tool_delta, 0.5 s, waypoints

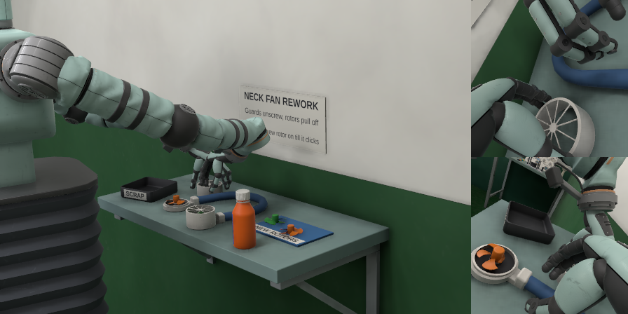R -93 528 1819, -36 93 -3, -44 -14 89, 35, tips 13 15 104, 18 63 105, 4 63 105. L -92 560 1930, 0 100 0, -99 0 12, 81, tips 12 8 104, 20 -86 105, 5 -86 105. Base. Camera 585, -1 24 97, 100 4 0

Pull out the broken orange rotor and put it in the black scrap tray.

R500500500500500500499t500499500i500500500m500500500 L500499466t500500500i500500500m500500500 B500500500
